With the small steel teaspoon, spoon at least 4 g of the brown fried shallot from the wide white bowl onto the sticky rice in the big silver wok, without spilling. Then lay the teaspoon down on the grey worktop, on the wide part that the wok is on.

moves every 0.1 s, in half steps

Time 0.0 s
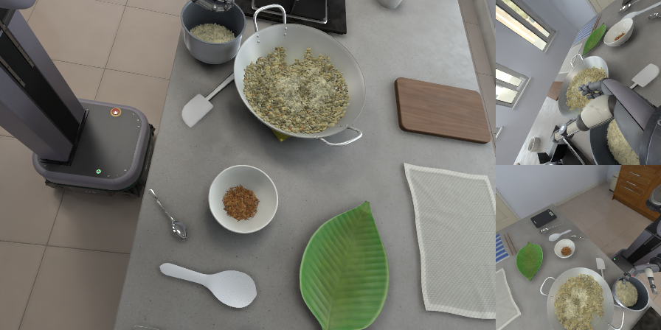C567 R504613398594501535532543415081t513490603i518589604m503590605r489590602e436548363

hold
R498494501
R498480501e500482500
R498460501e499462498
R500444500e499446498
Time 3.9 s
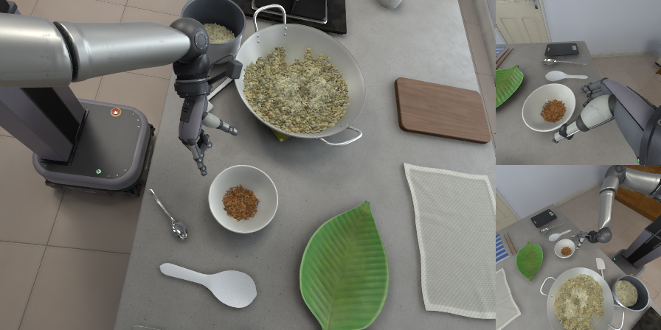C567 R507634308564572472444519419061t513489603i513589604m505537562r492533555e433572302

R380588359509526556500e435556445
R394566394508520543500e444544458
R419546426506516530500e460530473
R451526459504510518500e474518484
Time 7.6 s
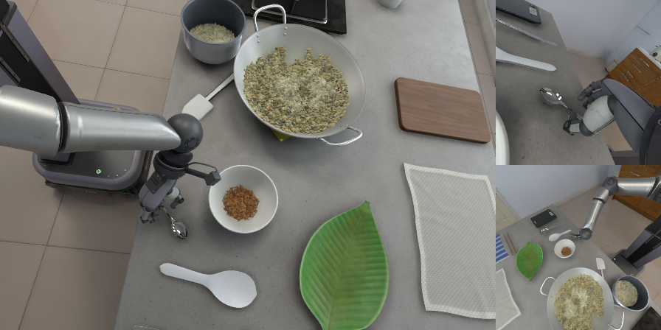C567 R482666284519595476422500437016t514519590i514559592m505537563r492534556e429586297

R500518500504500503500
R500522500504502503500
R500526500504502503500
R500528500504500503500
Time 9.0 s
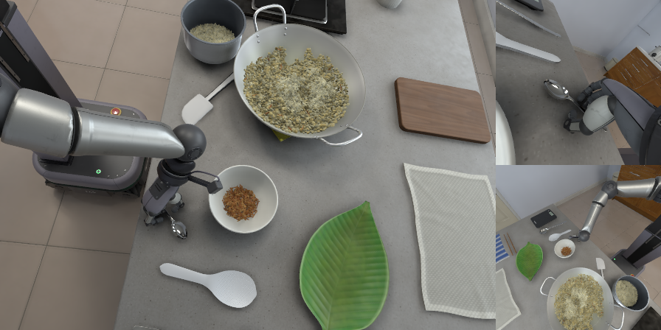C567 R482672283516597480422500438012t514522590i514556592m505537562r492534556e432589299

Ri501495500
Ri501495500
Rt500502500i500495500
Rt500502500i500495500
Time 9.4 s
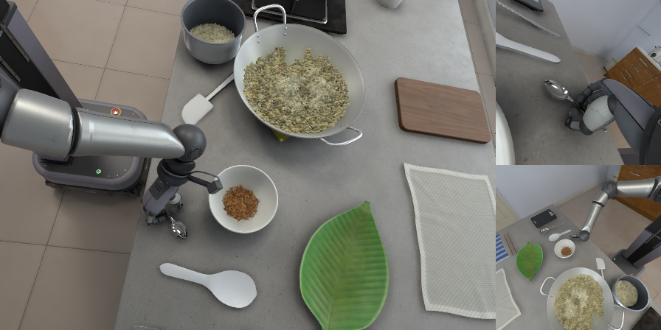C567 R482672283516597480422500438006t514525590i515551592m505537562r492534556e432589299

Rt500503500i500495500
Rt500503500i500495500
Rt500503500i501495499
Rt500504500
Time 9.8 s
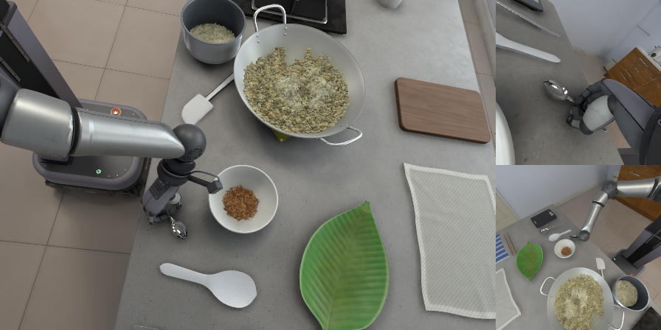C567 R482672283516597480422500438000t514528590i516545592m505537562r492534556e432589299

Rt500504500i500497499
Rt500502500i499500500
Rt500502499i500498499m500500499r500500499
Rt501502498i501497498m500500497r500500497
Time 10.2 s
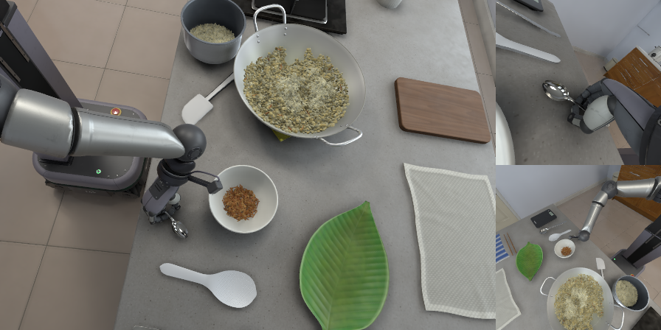C567 R482672283516597480422500438000t514531591i516544592m505537562r492534556e432589299

Rt501502498i501496498
R498498501500496500500m500500497
R497498499500490500500t500502499m500500497r500500498
R494498496500482500500i500498499r500500498
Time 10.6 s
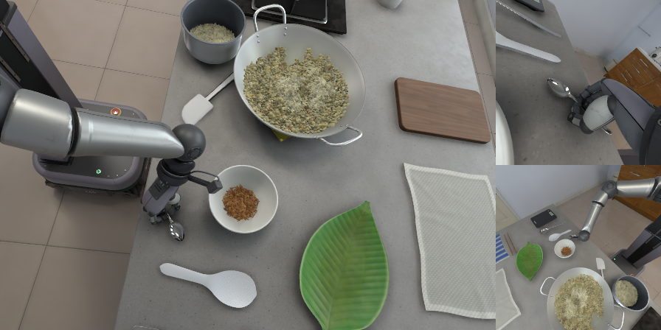C567 R482672283516597480422500437000t515532589i517541591m505537559r492534553e431589299

R490498494500472500500m500500498r500500498
R488498493500466500500r500501498
R487498491500460500500m500500499
R487498491500458500500
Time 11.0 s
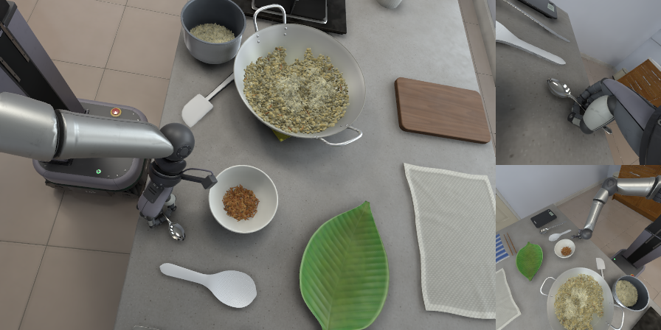C567 R481672282520597483435500424000t515532589i516541591m505537556r492535550e427588296

R487498491500458500500
R487498491500458500500
R486498489500460500500
R486498489500460500500
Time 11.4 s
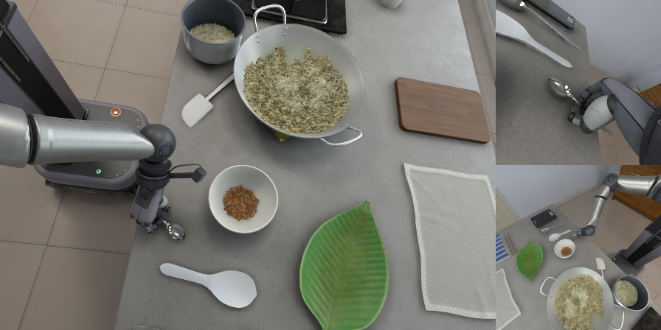C567 R479672280523597488454500411000t515532589i516541591m505537556r492535550e420586292

R486498489500460500500
R486498489499458498500e444504476
R486498489500458500500e438508482
R485498487500458500500
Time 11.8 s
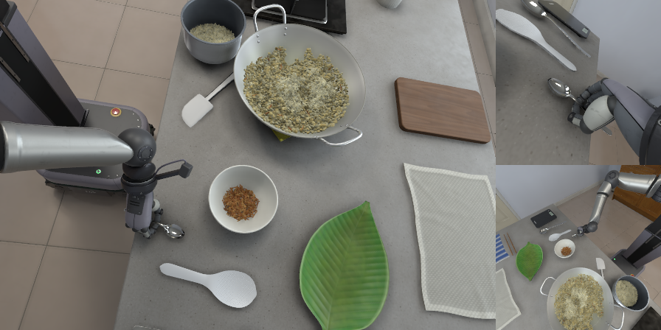C567 R476672278525597494476500403000t515532589i516541591m505537556r492535550e412586288

R483498488500458500500
R485498487499462498500
R487498491499468498500
R490498494500478500500
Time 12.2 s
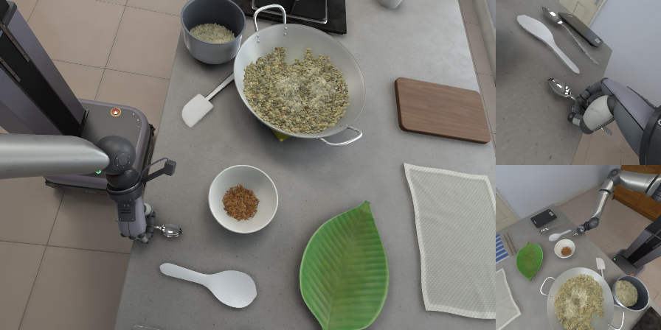C567 R474672276526597499497500400000t515532589i516541591m505537556r492535550e402588286

hold
hold
hold
hold
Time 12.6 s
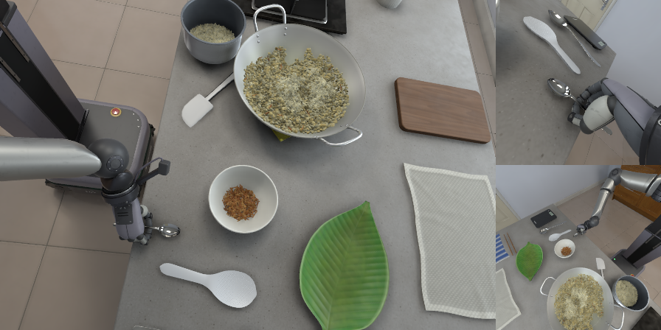C567 R473672276526597501503500400000t515532589i516541591m505537556r492535550e400588286

hold
Rt500499500i500502500m500500501r500500501
Rt500494502i499510501m500499503r500499503
Rt500490502i498515501m500498504r500499505
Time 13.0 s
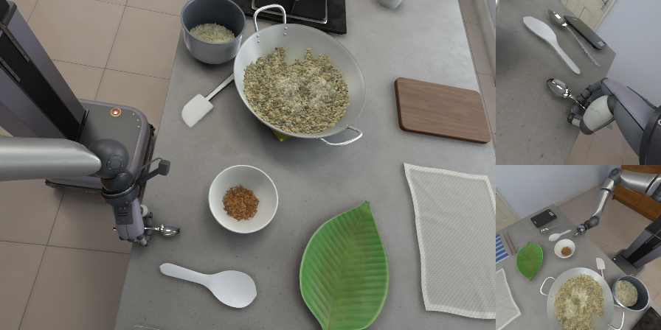C567 R473672276526597501503500400000t515529590i516547591m505536558r492534552e400588286

Rt500491502i498513501
Rm500501504r500500503
Rt500497500
Rt500498499
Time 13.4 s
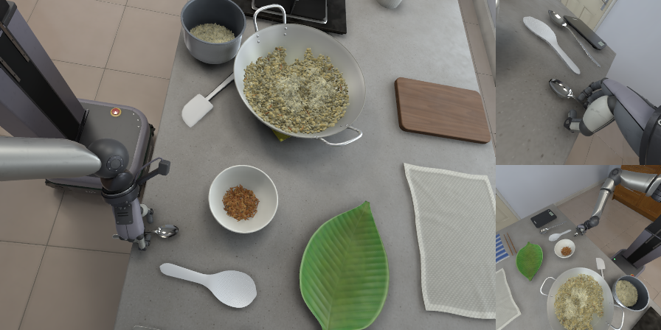C567 R473672276526597501503500400012t515522591i514557592m505536562r492534555e400588286

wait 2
R501496502t500501500
R501488502
R501476502
R498464501
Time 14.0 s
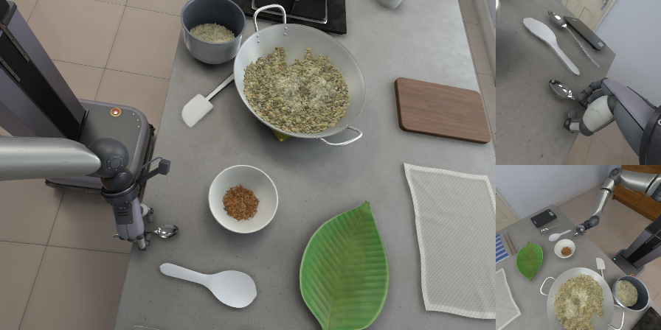C567 R474670276526597501503500400012t514522591i514557592m505537563r492534556e399588285

R496458502503502496500
R492464502510508493500
R486474503517516485500
R481486503526524481500
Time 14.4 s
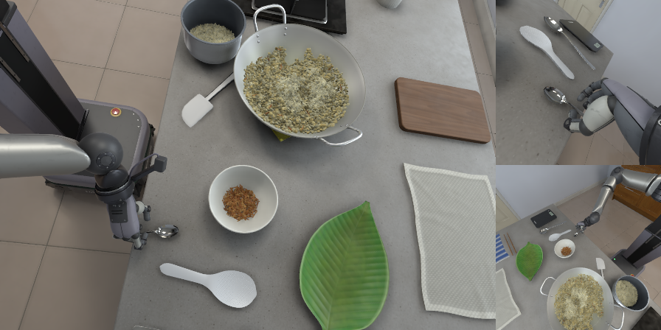C567 R473665276529596504499504400012t515522591i514557592m505537563r492534556e393589285

R478494504531528476500
R477498502532528475500
R477498502532530475500
R477498502533530473500
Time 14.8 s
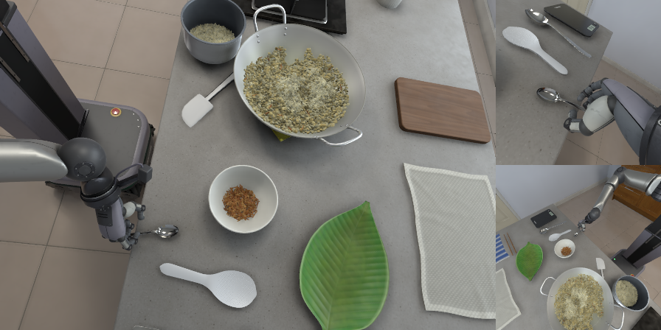C567 R469664276543589515485523404012t515522591i514557592m505537563r492534556e385591285

R477498502533530473500
R475500503534530474500
R475498503534530474500
R478498504532530475500
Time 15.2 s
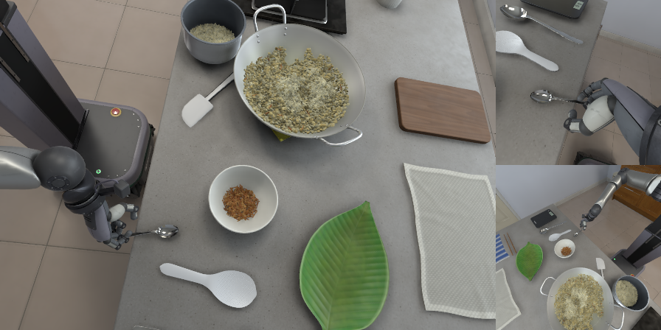C567 R466664277558578522475543413012t515522591i514557592m505537563r492534556e375595287

R478498504532530475500
R477500502532530475500
R477500502533528473500
R477500502533530473500
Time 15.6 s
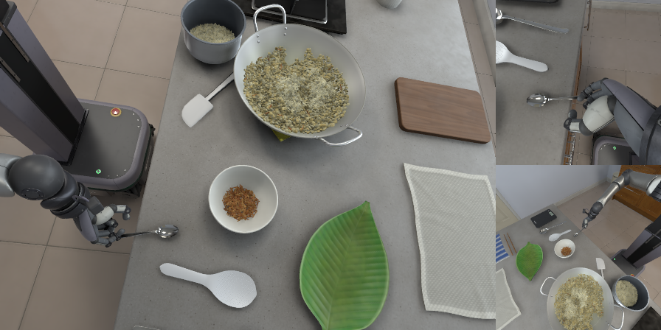C567 R463663277572565524469562428012t515522591i514557592m505537563r492534556e367599290

R478498504533530473500
R478498504534530474500
R478498504532530475500
R478500504532530475500
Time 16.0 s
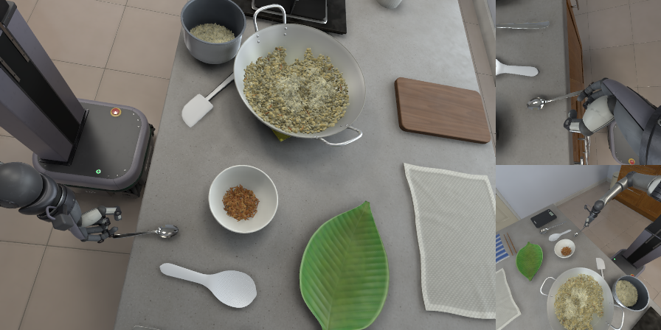C567 R459662277585548522469579447012t515522591i514557592m505537563r492534556e359603294

R478500504532530475500
R478500504534530474500
R478498504533528473500
R476498505533528473500
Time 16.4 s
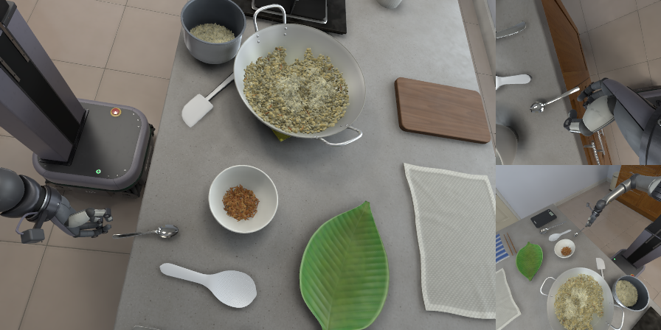C567 R456662277594532514474591468012t515522591i514557592m505537563r492534556e352607300

R476498505534530474500
R478500504534530474500e468508529
R480502505532528475500e475490517
R487520504527524478500e488484503
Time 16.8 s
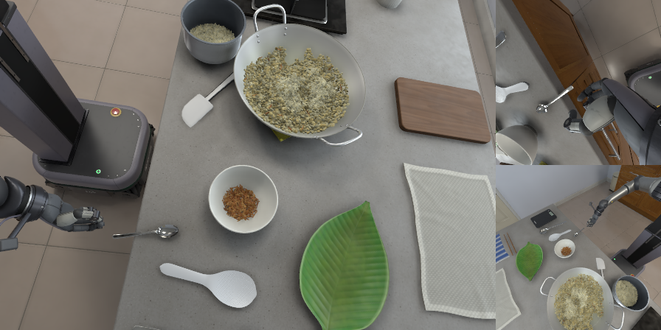C567 R452661278599516503484598490012t515522591i514557592m505537563r492534556e346609305

R495540503521520483500e501496497
R504558500e516512492
R511564499506506495500
R512548501
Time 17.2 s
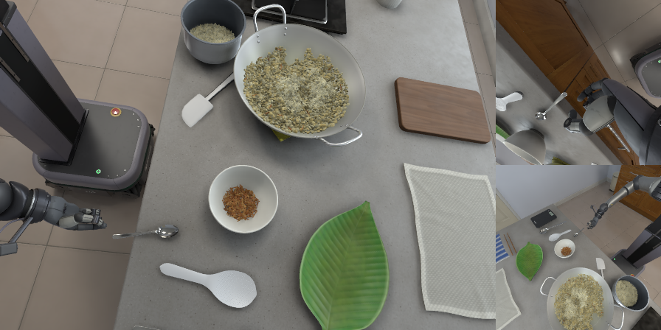C567 R452667277600509496491600500012t515522591i514557592m505537563r492534556e347610304

hold
hold
hold
hold
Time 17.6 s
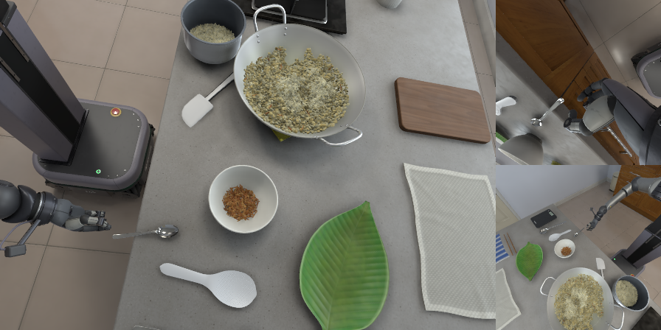C567 R453672277600508495492600500012t515522591i514557592m505537563r492534556e349611303

hold
hold
R504500503
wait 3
R504500494501492502500t500502500i500497500
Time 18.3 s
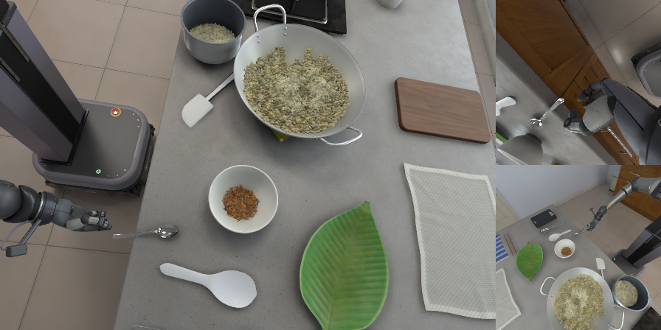C567 R453672277600508496492600500012t515522591i514557592m505537563r492534556e349611303

R507500483501484502500t500502499i501497499m500500499r500500499e516492483
R511498472500476500500t500502500i500498500m499500500r500500499e522508487
R515496468500472500500t500501499i500498499m500500499
R522494476499476498500t500501500i500499500m500500501r500500501
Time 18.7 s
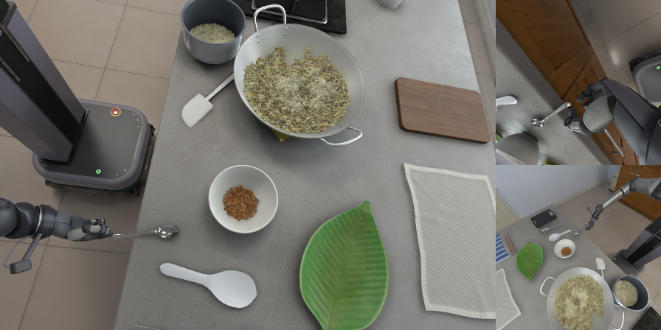C567 R455673273599509508491600500009t515524590i515554591m505537562r492534555e352612301

R527494487i500498499m500500499r499500500
R528496498i500501500m500500501r500500501
R523498502i500501500
R517500503
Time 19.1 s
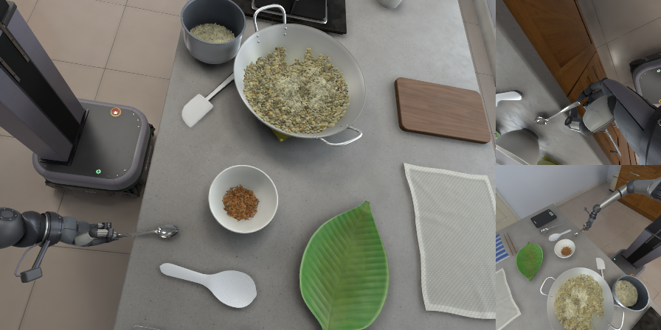C567 R459672272599508513492600499008t515525590i515555591m505536563r492534556e356614300

hold
hold
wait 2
Rt500504500i500496500
R504500503
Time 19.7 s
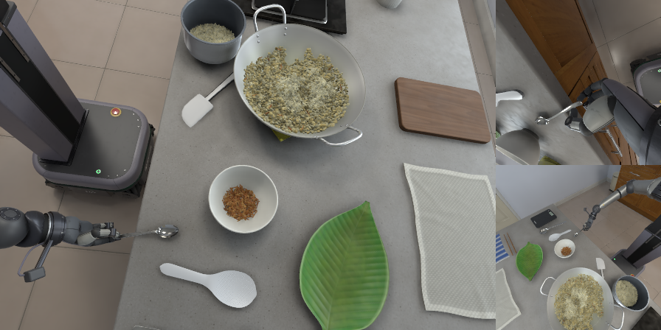C567 R459672272599508512492600499007t515525590i515554591m505536563r492534556e357614299

Ri500496500
Ri501495500
Rt500501500
Rt500497500i501495500
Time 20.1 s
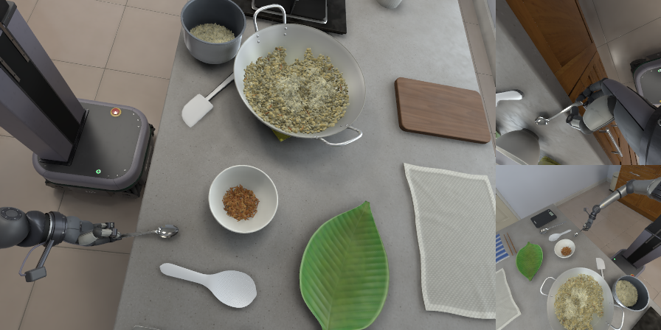C567 R460672273599508512492600499001t515529590i516549591m505536563r492534556e357614299

Rt500496500i500495500
Ri500495500
Rt500501500i500500499
Rt500505499i500499498m500500498r500500498
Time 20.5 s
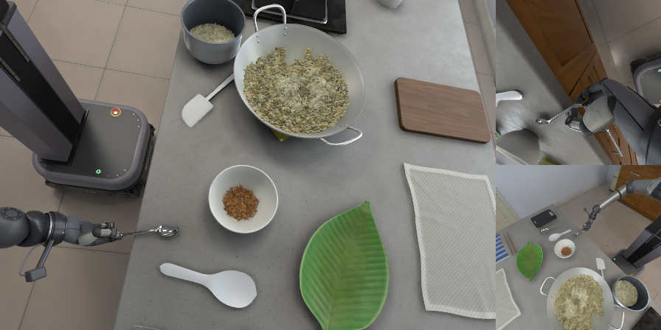C567 R460672273599508512492600499002t515526590i516544591m505536563r492534556e357614299

Rt500505500i500498500m500500499r500500499
Rt500505501
Rt500504501m500500501r500500501
Rt500501499i500499499
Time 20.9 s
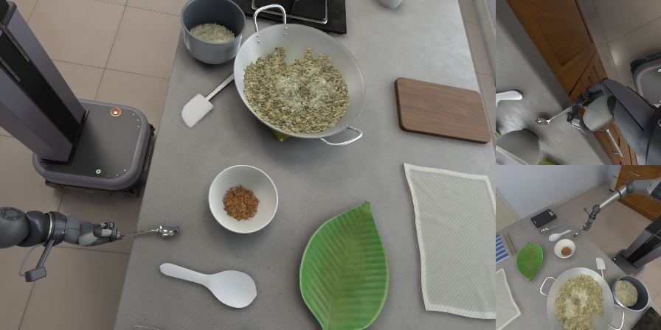C567 R460672273599508512492600499000t515531591i516543592m505536562r492534555e357614299

Rt501503497i501497497m500500498r500500498
hold
Rt501504498i501496498m500500497
Rt500507497i501493496m500500497r500500498
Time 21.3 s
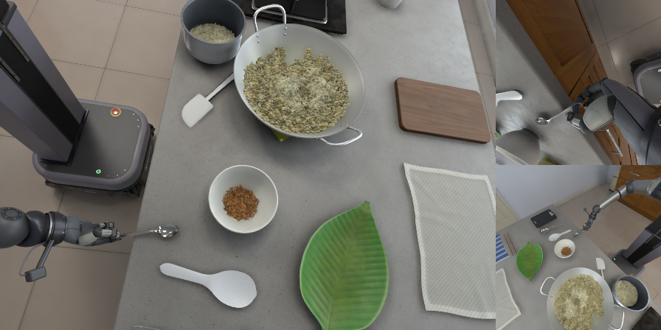C567 R460672273599508512492600499000t515531590i516543591m505536560r492534553e357614299

Rt501512494i502489493r500500498
R501494502t502515491i503486490m500500497r500500498
R499484503i502486490r500500498
R499470503t502515491m500500497r500500498
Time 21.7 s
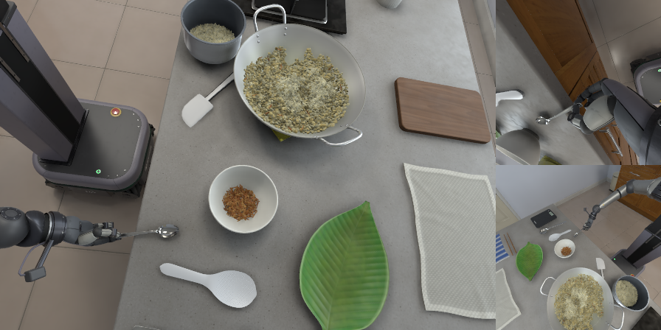C567 R460672273599508512492600499000t514532590i516543591m505537556r492534551e357614299

R497452504r500500498
R504436505m500500498r500501498
R515424508500498496500
R529414513501500493500
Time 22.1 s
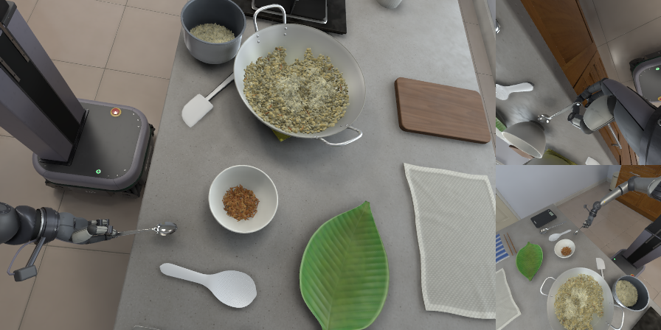C567 R460663273599508512492600499000t514532590i516542591m505537554r492535548e355609298

R541408516502500490500m500501499r500501499
R547410519497504495500
R550418525492510502500
R551432535486514512500
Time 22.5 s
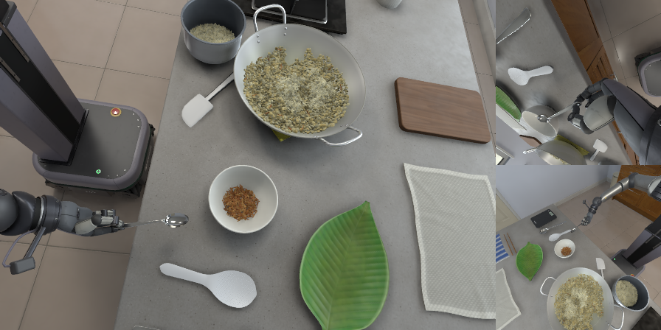C567 R466649275599505511495600498000t514532590i516542591m505537553r492536548e356604296

R550442542479520521500
R551450546477524527500
R555452544474526528500
R555454540472528529500
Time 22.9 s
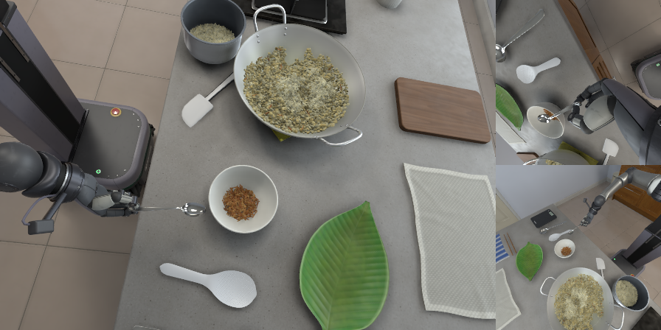C567 R474641282598520499480597488000t514532590i516542591m505538553r492536548e364596290

R554458538471526532500
R551466535472522534500
R548476530473516536500
R546482526474512537500
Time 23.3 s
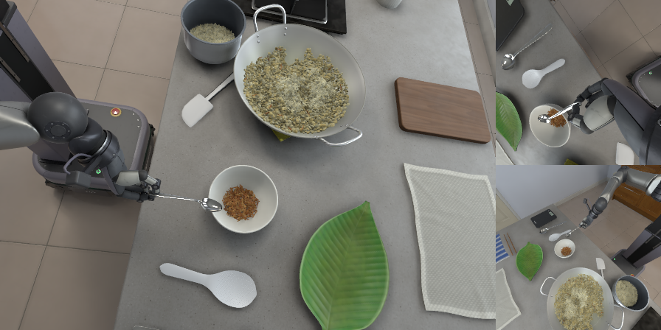C567 R482636287592536483461589477000t514532590i516542591m505538553r492536548e381591285

R546488526475508541500
R547490528475508541500
R547492528475506541500
R550494529474506542500
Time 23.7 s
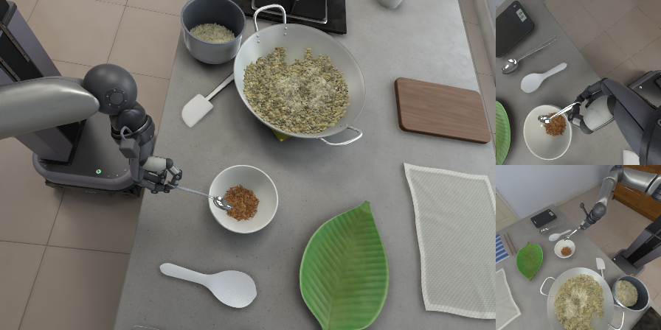C567 R490635290581552473441574467000t514532590i516542591m505538553r492536548e402584286

R550496529475506544500
R553498530475506544500
R553500532475508541500
R553502532475506541500
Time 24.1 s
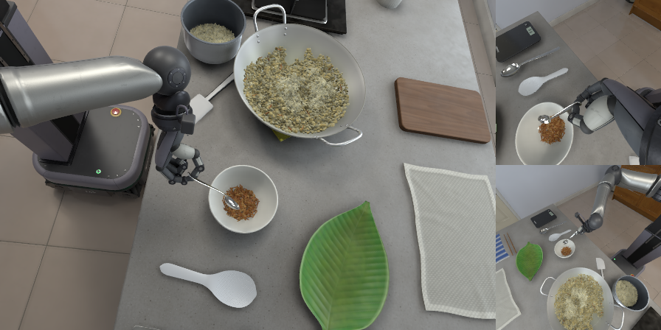C567 R498635294565565462425553461000t514532590i516542591m505538553r492536548e422578294

R553504532475506541500
R553504530476506538500
R544506527480506532500
R530504521486504522500
